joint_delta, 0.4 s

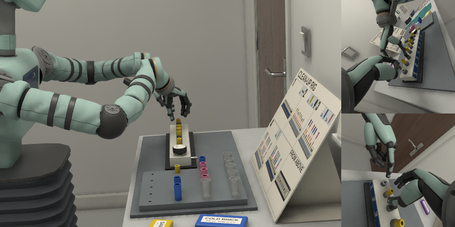R joints 76 18 -50 85 72 -85 58, 539 110 97, 2 10 -100, 77 64 7, 35, tips 13 15 104, 20 64 105, 5 63 106. L joints 41 67 -27 115 95 -59 12, 502 192 96, 17 -20 -97, -62 74 -26, 0, tips 28 -65 80, 24 -87 104, 5 -34 53. Torso joints 237. Base. Camera 549 -1659 576, -2 97 -26, 100 0 -7

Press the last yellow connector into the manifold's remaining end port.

R450627535621563471484499t500500500i500499500m500499500 L466531527492547513445500t500499500i501495499m500499500
